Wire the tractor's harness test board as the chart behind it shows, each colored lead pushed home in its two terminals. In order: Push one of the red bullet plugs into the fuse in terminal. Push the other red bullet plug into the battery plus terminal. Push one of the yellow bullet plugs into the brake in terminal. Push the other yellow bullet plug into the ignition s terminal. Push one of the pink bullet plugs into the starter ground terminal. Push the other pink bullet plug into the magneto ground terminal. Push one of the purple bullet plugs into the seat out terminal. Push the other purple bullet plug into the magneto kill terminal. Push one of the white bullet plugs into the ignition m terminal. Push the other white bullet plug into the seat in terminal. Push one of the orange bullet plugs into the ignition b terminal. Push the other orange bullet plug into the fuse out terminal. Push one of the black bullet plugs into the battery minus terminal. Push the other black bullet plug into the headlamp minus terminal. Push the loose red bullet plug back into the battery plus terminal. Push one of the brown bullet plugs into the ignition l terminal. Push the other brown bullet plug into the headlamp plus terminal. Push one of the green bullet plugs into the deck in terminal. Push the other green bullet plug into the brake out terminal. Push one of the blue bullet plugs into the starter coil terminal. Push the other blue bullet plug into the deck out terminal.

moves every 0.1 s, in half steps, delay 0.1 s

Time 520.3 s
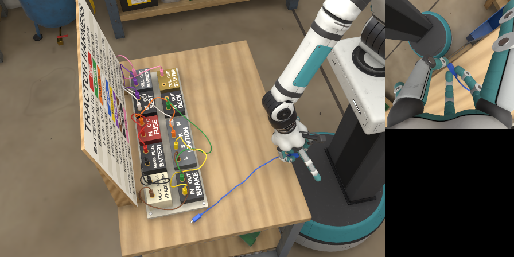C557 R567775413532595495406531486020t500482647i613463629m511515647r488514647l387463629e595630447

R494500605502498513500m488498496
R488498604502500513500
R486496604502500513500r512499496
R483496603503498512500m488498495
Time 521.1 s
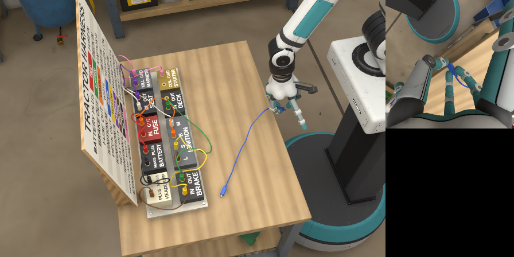C557 R560775458513599495402512485020t500482647i613463629m511515647r488514647l387463629e603625466

R463492600502498513500
R458492596502500513500m487497495
R450490594502500513500
R442486590502500513500
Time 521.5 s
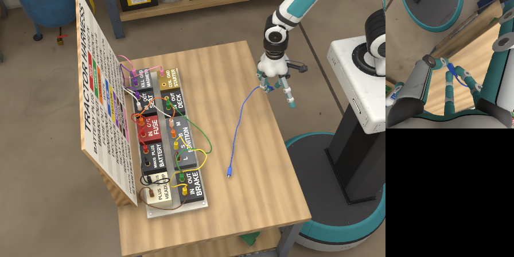C557 R551774479503600494401502484020t500482647i613463629m511515647r488514647l387463629e602625473

R435484582502500513500r514500496
R427482574502500513500m486497495
R418478560502498513500
R410476546502498513500r514499495
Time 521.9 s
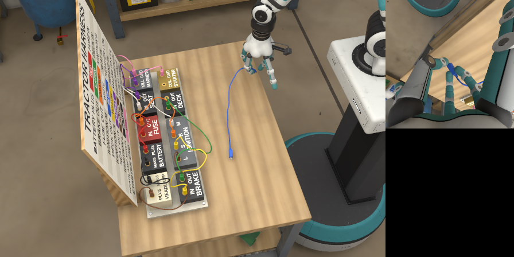C557 R536770496493600494402493483021t500482647i613463629m511515647r489515647l387463629e598627479

R405474528499500513500
R402470513499500513500m485497494r515499495
R402470498500500514500
R406470486500500514500m485496494
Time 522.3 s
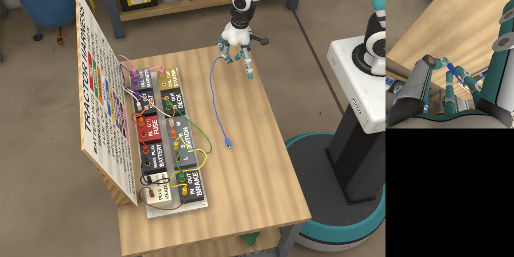C557 R512764501483598494403482483021t500482647i613463629m511515647r489515647l387463629e591630481

R407470476498500516500r515498494
R407470473497500514500m485496493
R408472471499500513500
R408472471500500514500
